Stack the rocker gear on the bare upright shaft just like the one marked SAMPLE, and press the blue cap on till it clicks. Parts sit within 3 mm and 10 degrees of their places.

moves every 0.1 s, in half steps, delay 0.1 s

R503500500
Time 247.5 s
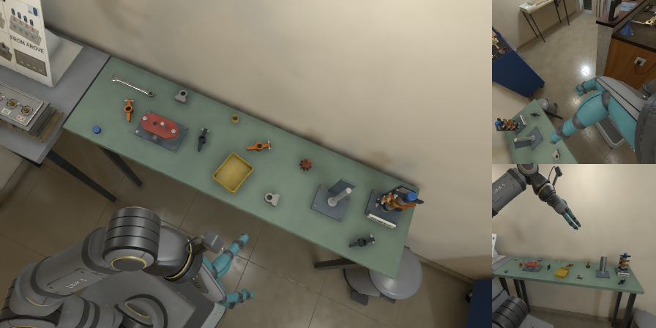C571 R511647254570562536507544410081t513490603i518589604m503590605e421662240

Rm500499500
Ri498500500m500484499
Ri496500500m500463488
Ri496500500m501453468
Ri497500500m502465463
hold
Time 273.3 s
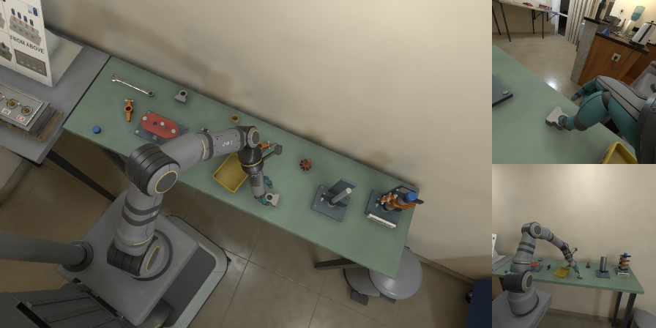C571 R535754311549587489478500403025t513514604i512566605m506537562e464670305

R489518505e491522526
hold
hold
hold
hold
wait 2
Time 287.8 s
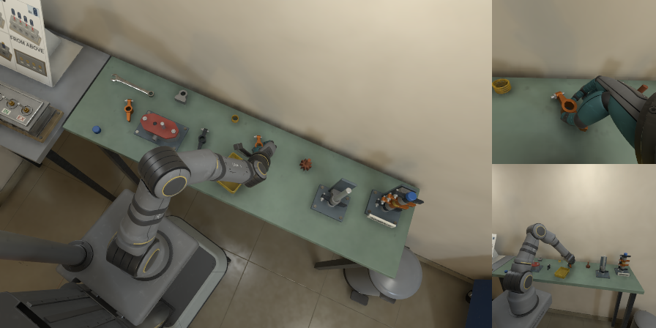C571 R531766355474586543586500551012t513522604i514555605m506538553e471670302

R501502498
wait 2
Rt501508498i501492498
Rt500501500i500499500
Rt500499500i500501500
Rt500499500i500502500
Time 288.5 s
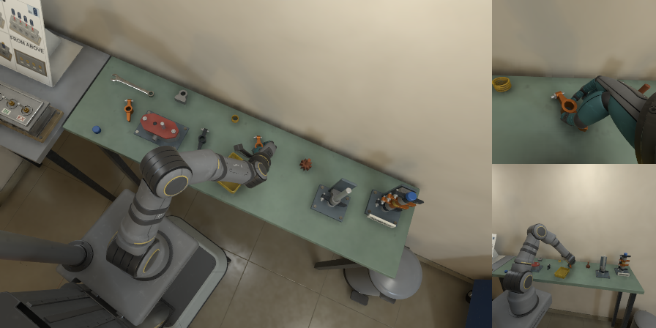C571 R531767355474586543586500552014t513520604i513556606m506538553e471671302

Rt500498500i500502500
Rt500497500i500502500
Rt500496500i500503500
Rt500497500i500503500m500499503
Ri500503500m500500505
Rm500500505
R501492498i499501500m500500505
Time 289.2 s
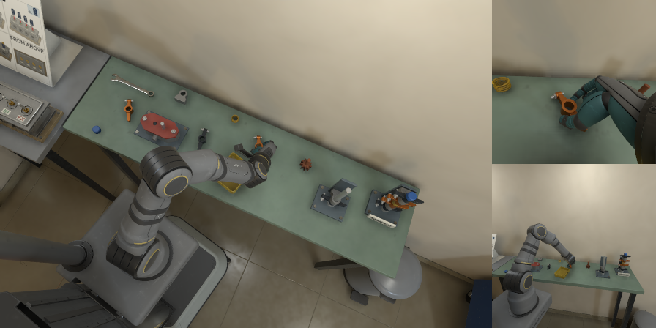C571 R531767355474586543586500552021t512516604i513561605m506537556e471671302

R502480497m500500504
R502464494500506500500t500498500i499503500m500499504
R501454491500514500500
R500452490500526500500i500502500
R498456489500538500500
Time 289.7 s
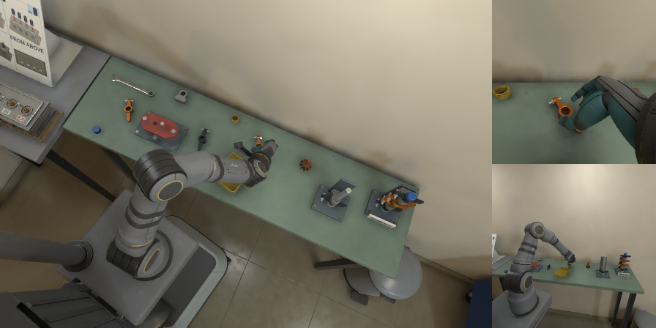C571 R531761354476586544588500547023t512515604i512564605m506536562e469668299

R495462489500552500500
R490470490500560500500
R485480490500564500500
R481488489499566502500
R480490490499568502500
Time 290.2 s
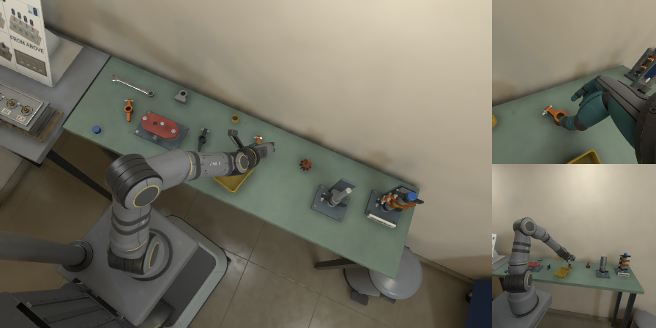C571 R530754351496586551600500507024t512514604i512565605m506536562e458662294

R480490493500568500500
R481492496500568497500
R482496497500566497500e407554554
R482502497500564497500e429556548
R485510497500560497500
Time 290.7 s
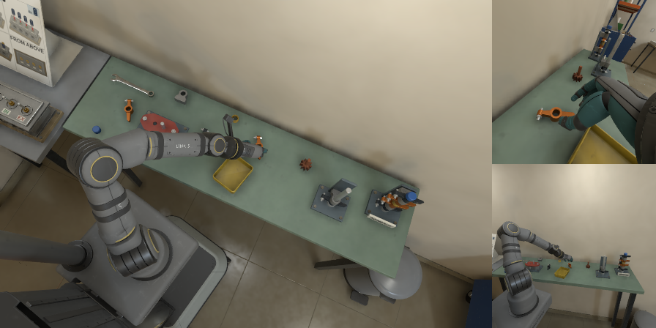C571 R526753349521586546590501457024t512514604i512565606m506536562e435669306

R490520500500550497500
R498530503500538500500
R502528504500522500500
R503518502
hold
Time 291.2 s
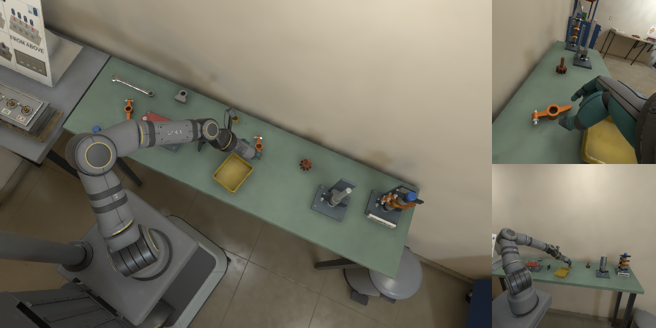C571 R525758349535586537572500431024t512514604i512565606m506536562e429679315

hold
hold
R512508511500496500500
R522518521500492500500
R529534525500490500500
R527542524500490500500t500503500i500497500
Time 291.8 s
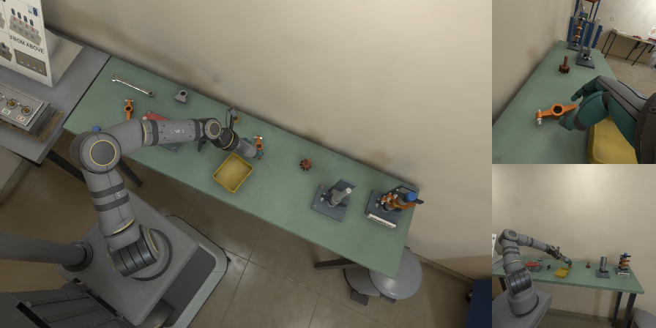C571 R527760352534586538574500433024t512514604i512565606m506536562e430681317

R518540516t500505500i500494500
R512530511
R505516503t500504500i500494500
Rt500504500i500494500
Ri500494500
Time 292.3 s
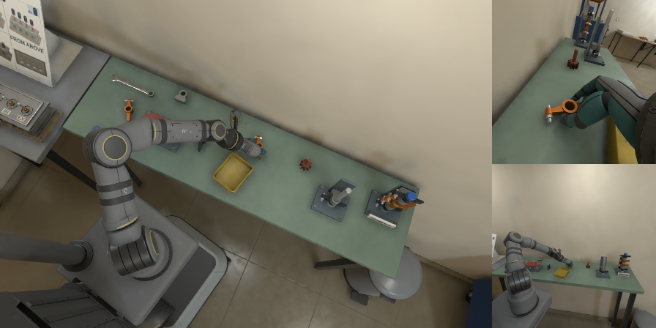C571 R530767355533586539576500436015t513519604i513558606m506536562e434686321

R500500500t500501500i500499499
Rt500505499i501493498
Rt501511497i502487496m500500498
Rt502516496i503483495m500500497
hold
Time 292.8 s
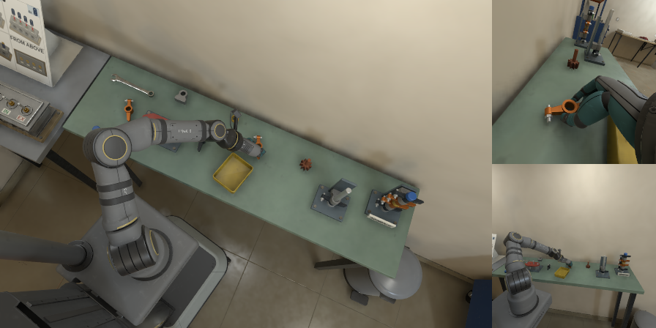C571 R530767355533586539576500436012t513521604i513555605m506536561e434686321

Rt501516496m500500497
R501496498
R502480497m500500497
R505458493500498500500
R518430481500490500500
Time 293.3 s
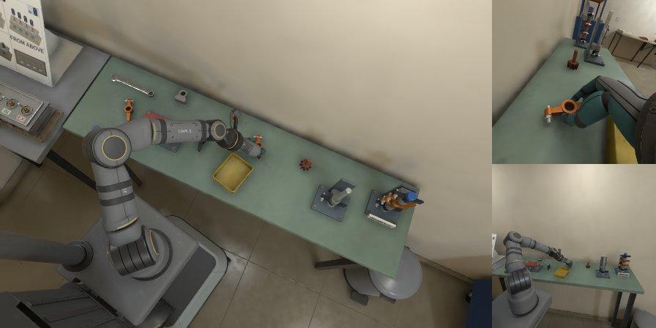C571 R530765355533586539577500436012t512521604i514554605m506536557e434686321

R533410467500480500500m500500497
R550404450500470500500
R563406439500464500500
R572412434499460502500
R577416434499458502500t503516495m500501499
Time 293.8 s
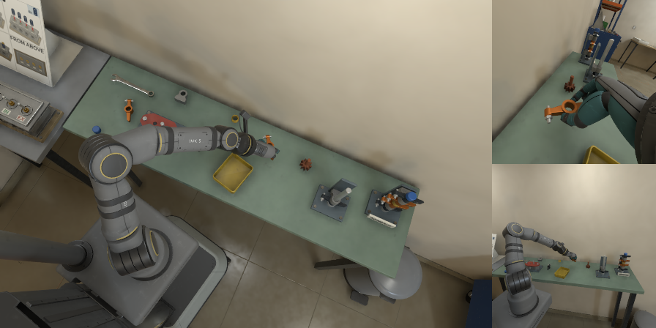C571 R539746346525586544587500452012t512521604i514554605m506536554e440670309

R570424440500460500500
R563430447503464500500
R558434450501466498500
R559434451500466500500e545488427
R562434448500464500500
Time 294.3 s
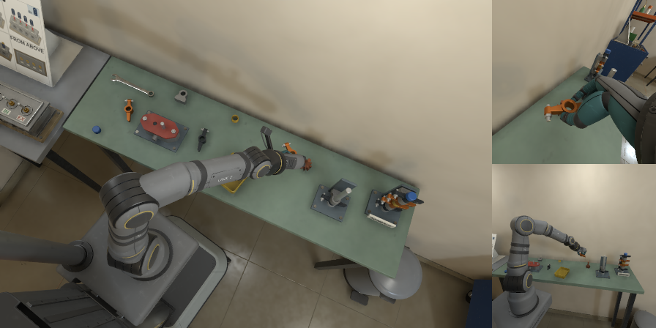C571 R553731334510586549598500479012t514521604i514554605m506537553e458658284

R564438448500462500500
R571438442501458498500
R579446438501454498500
R585454436501454498500
R592468433500454500500
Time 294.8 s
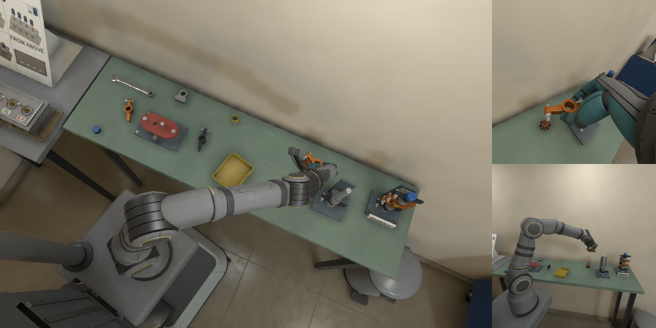C571 R568717321495586550600500509012t514521604i514554605m506537553e468659276

R595480435500456500500
R593498439500458500500
R584514447501462498500
R560528464501470498500
R534536483501482498500
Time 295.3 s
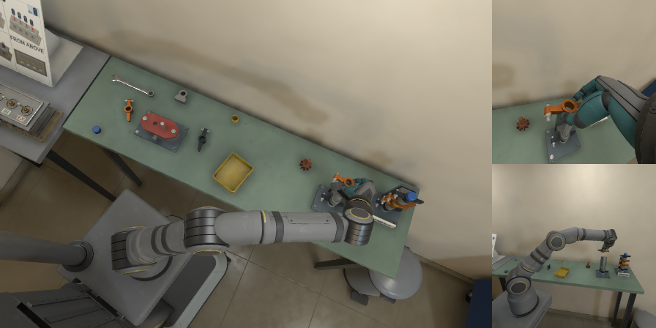C571 R587715308479586546591501541012t514521604i513555605m506537553e493675272

R514528498501490498500
hold
hold
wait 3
R500498503
R499498504
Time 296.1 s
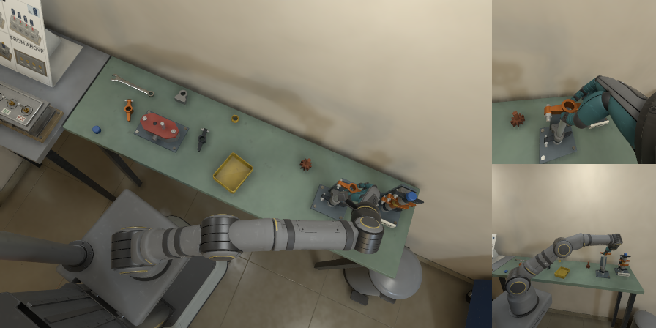C571 R590720307477586545588500547012t514521604i514554605m506537553e501684270

hold
Rt500515496
hold
hold
R500504500500496500500
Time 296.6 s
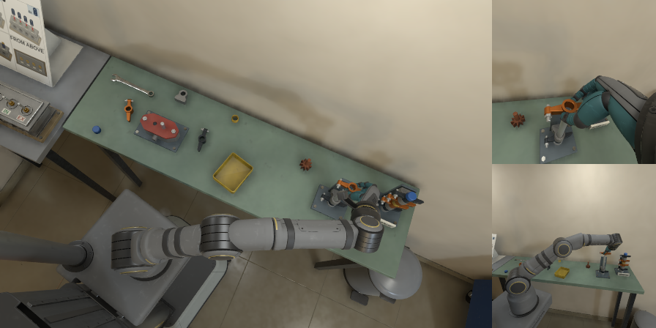C571 R590720307477586545588500547012t513521604i514554605m506537553e501684270

R500510500500492500500
R500514500500492500500
R502514501
R500512500
R500514500
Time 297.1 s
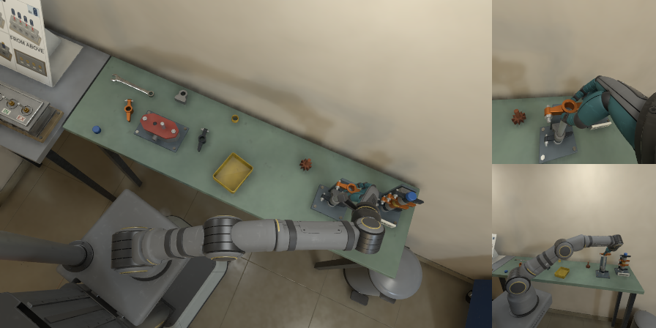C571 R590722307475586544587500550012t513521604i514554605m506537553e502686270

R500516500
R500522500
R500530500
R500544500
R500564500
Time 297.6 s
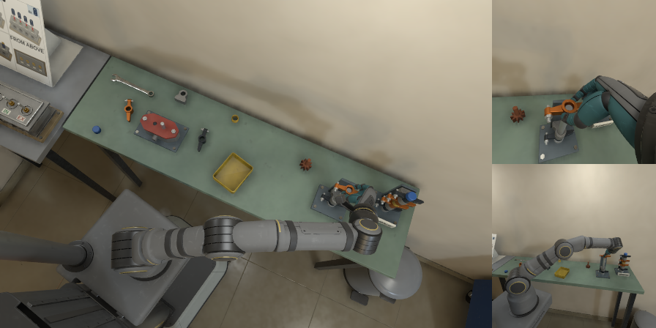C571 R590727307475586544586500550012t513521604i514554605m506537553e502686270

R500582500
R500586500
R500578500t502516496
R500560500
R499542502
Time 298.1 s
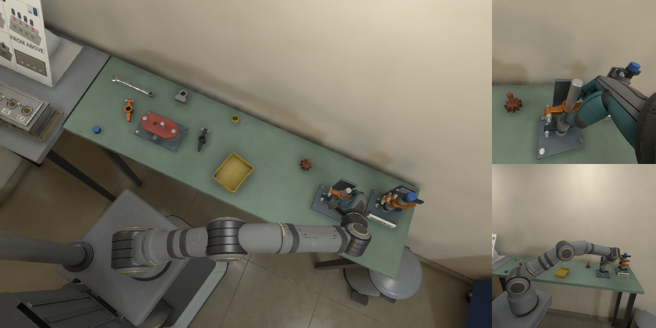C571 R590743307475586544586500550012t513521604i514554605m506537553e504689269

R499526502
R499518502
R500510500
R500508500
R500504500
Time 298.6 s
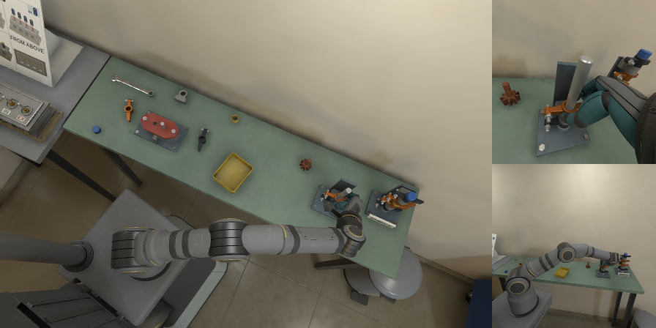C571 R590750307475586544586500550012t513521604i514554605m506537553e505691269

hold
hold
Rt502512497i501488497
Rt500504499i500496499
Rt500499500i500501500
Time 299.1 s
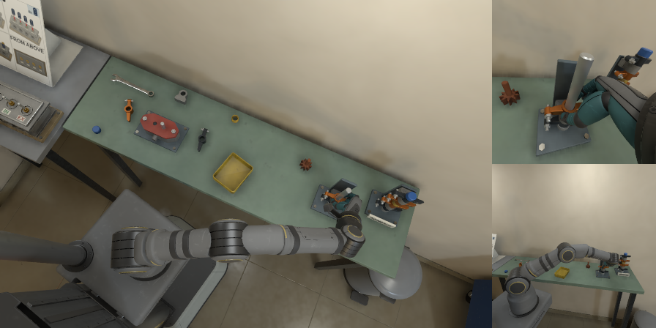C571 R590751307475586544586500550012t513521604i513555605m506537553e505691269

Rt500499500
Rt500498500i501502500
Rt500498500
Rt499495500i500506500m500500501
Rt499497500m500499505
Ri499504500m500498506
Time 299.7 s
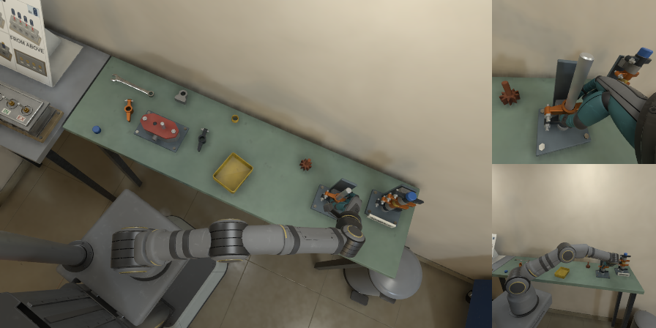C571 R590751307475586544586500550020t513516604i514560606m506537553e505691269

Rm500499506
R500498500m500500505
R502486497
R507472490i500501500
R514458473
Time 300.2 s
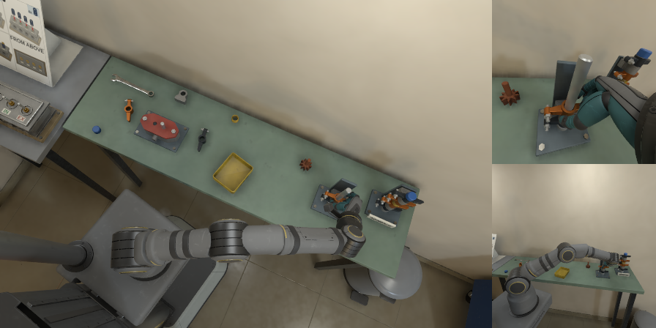C571 R590749307475586544586500550021t513516604i513562606m506536562e505691269

R519454457
R509460453500506500500
R490472459500514500500
R458480473497526498500
R427488485492532497500
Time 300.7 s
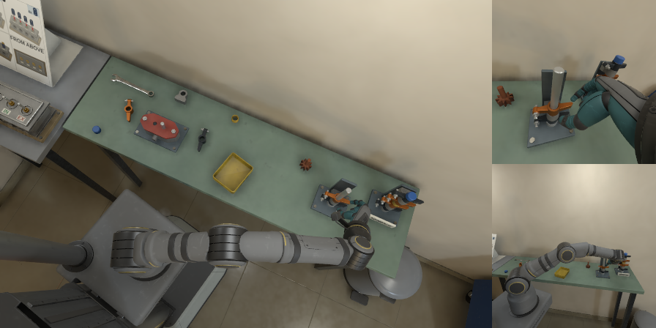C571 R591741298477586545589500546022t513515604i513563606m506536562e504689266

R401494508486536495500
R387500527481534496500
R384506552478526496500
R391508570476518495500
R399512585478510496500
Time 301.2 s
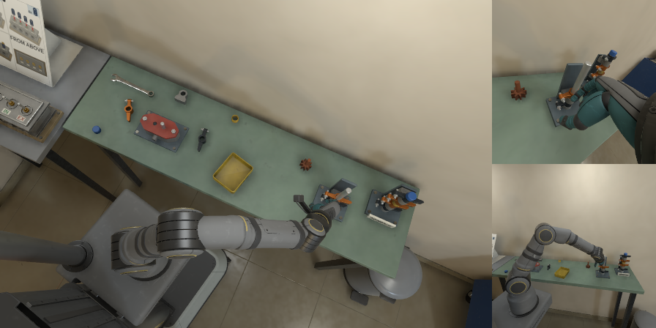C571 R570741302492592539597500522022t513515604i513563606m506536562e482665270

R410512595480504498500
R416514600486500500500
R421514601
R421516601
R422516599504500501500
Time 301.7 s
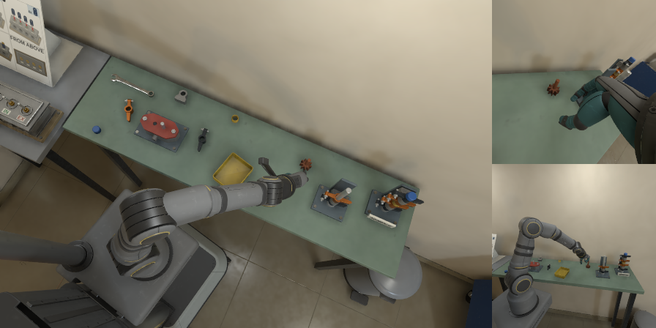C571 R550744323495596528598500519022t513515604i513563606m506536562e467658277

R422516599510500503500
R423516597517502504500
R423518597519502504500
R422520599522502504500
R420522598522502504500
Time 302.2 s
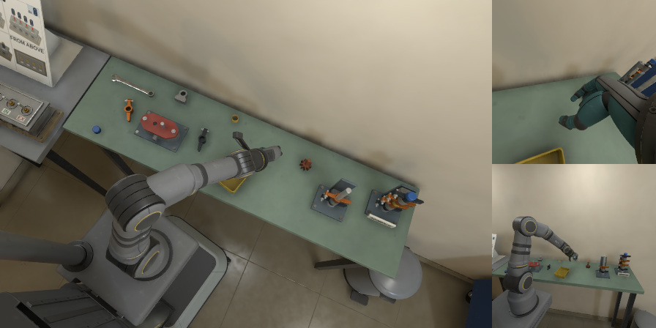C571 R533748345493593537598500519022t513515604i513563606m506536562e461658283

R421522596521502505500
R424526596517502504500
R427530595512504504500
R438536583
R453536565
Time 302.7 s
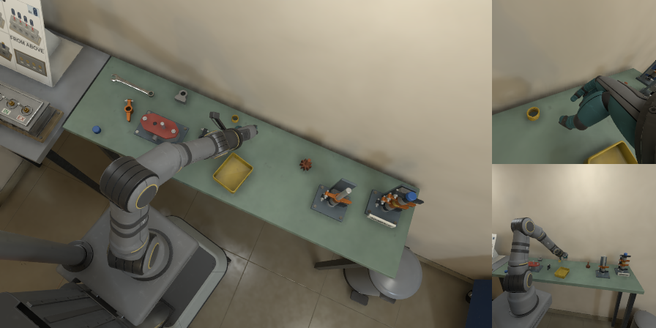C571 R515754367491587549599501516022t513515604i513563606m506536562e456661293

R474526536
R490512517
hold
hold
hold
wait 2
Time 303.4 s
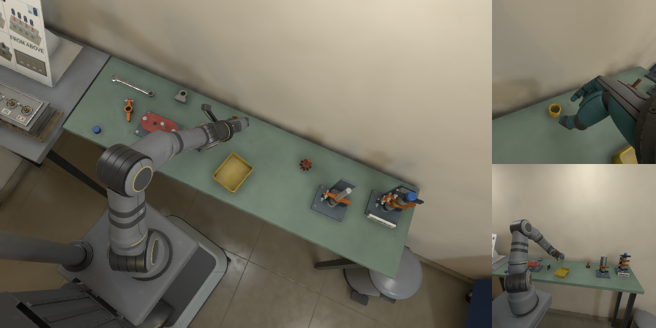C571 R511758374492587549599500516022t513515604i513563606m506536562e453664301

R502500497
hold
R504500498
hold
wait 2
R500508514
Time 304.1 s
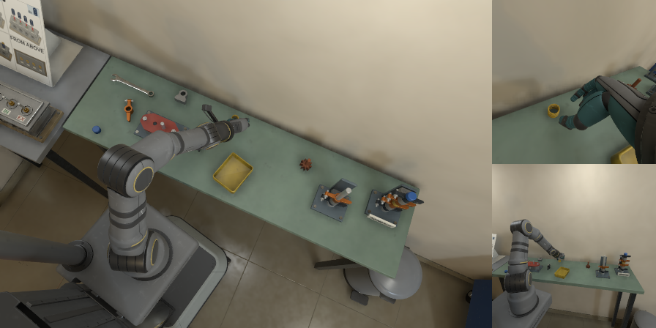C571 R511758373492587549599500516022t513515604i513563606m506536562e453664301

R499518529501500498500
R498532538
R499540536t500503500i500496500
R500540524t500505500i500494500e523524526
R501532513502500501500i500494500e523516516
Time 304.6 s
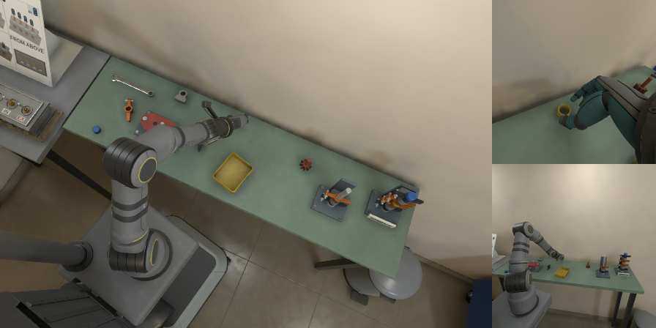C571 R511764380492587550599500516019t513517604i513561606m506536562e454668306

R500516503t500504500i500494500e517506504
R500506500t500504500i500494500e506502502
Ri500494500e501500498
Rt500501500i500496499
Rt500505499i501493498m500500499
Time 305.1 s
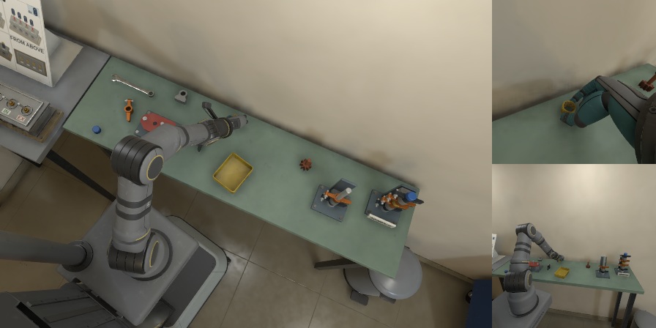C571 R510767381492586550599500516012t513521605i513555606m506536562e457671308

Rt501510497i502490496m500500497
Rt501511497i502490497
Rt501513497i502489497m500500497
Ri501489497m500500497
R501496498
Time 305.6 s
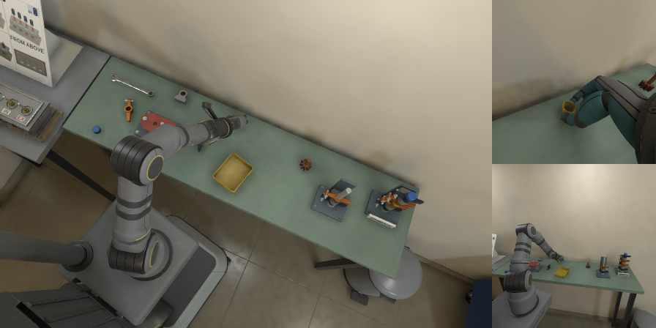C571 R510767381492586550599500516011t513522604i514554606m506536558e457671308

R502480497t501511497m500500497
R507460493
R521438478500502500500
R538426461m500500498
R555422444
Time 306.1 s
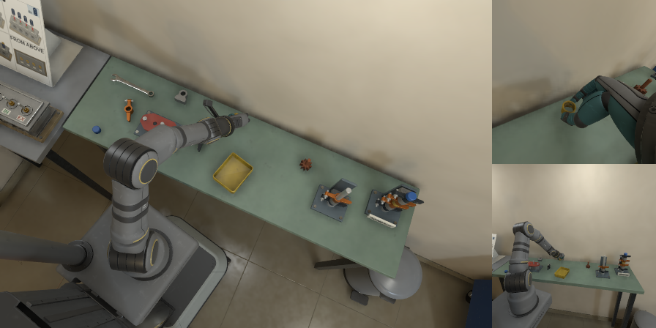C571 R512760379492586550599500515011t513522604i513554605m506536555e454668306

R568426433500502500500
R575432426500504500500m500501499
R577436423
R580438422499504502500
R580440422
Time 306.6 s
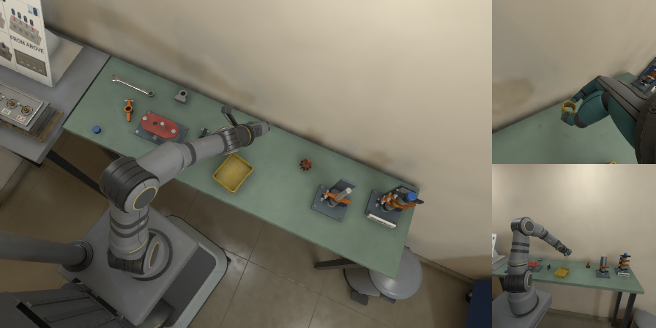C571 R527744363493586551599500513011t513522604i513554605m506537553e457661292

R580442422
R581442421500502500500
R581440421
R581442421
R581444421
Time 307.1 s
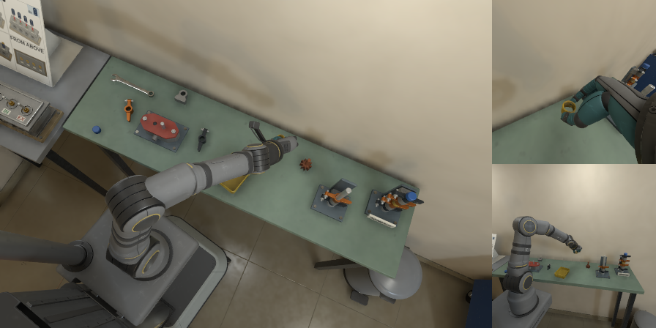C571 R545730346494586550599500512011t513522604i513554605m506537553e461658282

R581446421
R583450419
R584454420e537512507
R585460418e545518510
R588466418
